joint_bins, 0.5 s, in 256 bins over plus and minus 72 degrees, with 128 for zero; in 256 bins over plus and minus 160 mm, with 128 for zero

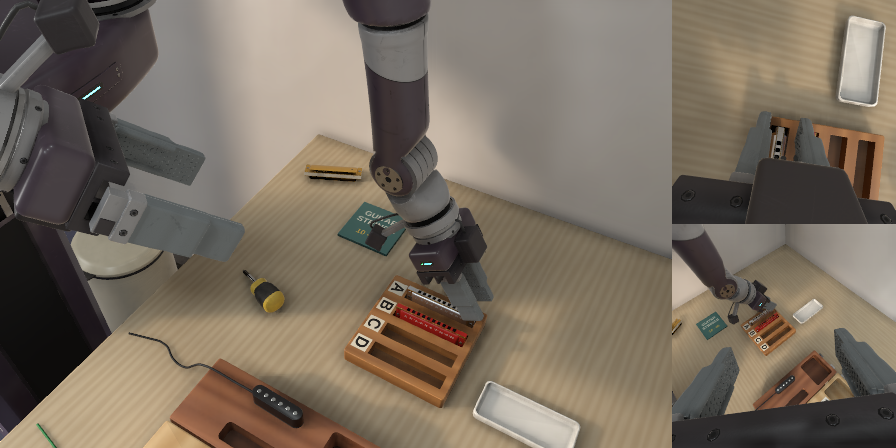R joints -12 -3 34 133 130 40 7, 377 -11 399, 49 61 -63, 82 -56 11, 94. L joints 14 65 36 71 -17 -26 4, 536 275 63, 54 0 -84, 0 -100 0, 27. Torso joints 890. Base. Camera 634 -239 696, -37 61 -70, 86 52 -1

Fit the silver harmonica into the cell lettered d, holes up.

128 128 128 128 128 128 128 255 127 138 124 119 127 131 130 72 128 128 128 128
